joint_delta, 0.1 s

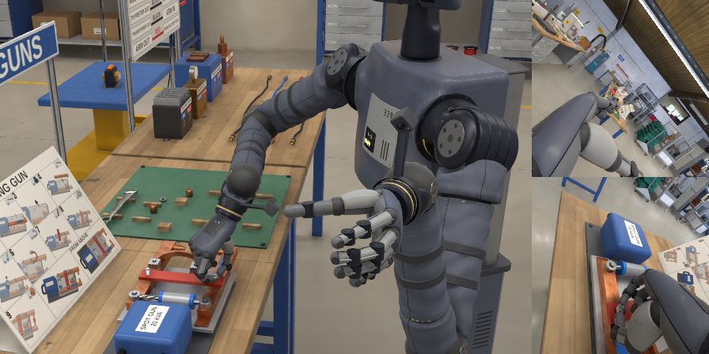R joints 34 51 -67 124 23 -62 47, 424 -128 56, 0 0 -100, 89 45 1, 4, tips 16 32 107, 18 60 109, 7 44 64, -10 41 57, -21 40 52. L joints 21 21 31 141 -6 -74 94, 461 489 501, 100 7 4, 8 -99 -11, 96, tips 15 12 123, 21 -106 124, 4 -106 125, -13 -107 122, -28 -104 102. Torso joints 774. Base. Camera 737 1124 872, -30 -86 -41, -94 33 -1

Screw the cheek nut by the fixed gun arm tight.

R479479513508452441567496t503519490i504481487m500500499r500500500l500501499 L501500499500499499500500 B500500500
